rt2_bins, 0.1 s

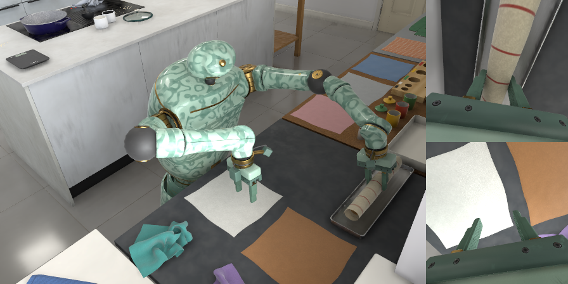R 475 -176 886, 9 -1 -100, 98 -17 9, 60. L 753 179 837, 22 0 -98, -98 -1 -22, 40. Base. Camera 1032 -834 1734, -58 55 -60, 72 69 -6

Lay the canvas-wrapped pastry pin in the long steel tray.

0 128 128 128 128 128 128 116 130 128 125 128 128 128 182 128 128 128
